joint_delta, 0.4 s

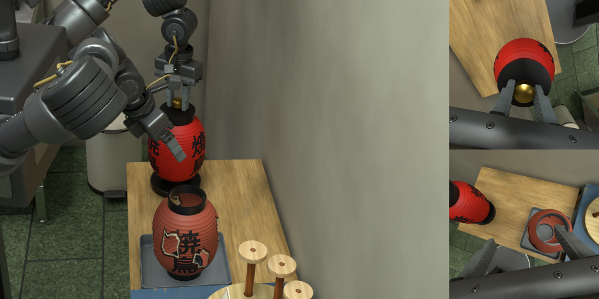R joints 131 26 -92 138 -64 8 -12, 408 -73 317, 36 33 -87, 68 -74 0, 97. L joints -47 147 71 133 -70 29 -102, 392 213 254, 0 0 -100, -94 34 0, 31. Torso joints 681. Camera 605 -1321 1137, -5 84 -55, 99 10 6

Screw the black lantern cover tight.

R498499499499500499499500 L491499501503500489384470
